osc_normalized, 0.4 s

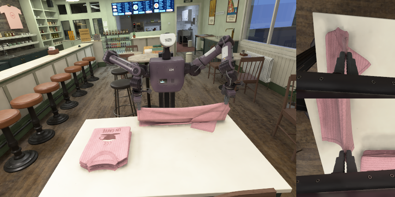R 390 -218 180, -17 -1 -98, 98 6 -17, 4. L 347 410 181, -17 -2 -99, 98 6 -17, 4. Base. Camera 1468 -55 752, -91 -8 -42, -5 100 -7

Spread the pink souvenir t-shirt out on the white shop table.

[-0.113, -0.007, 0.118, 0.000, 0.000, 0.000, 1.00, -0.111, -0.005, 0.115, 0.000, 0.000, 0.000, 0.95, 0.000, 0.000, 0.000]
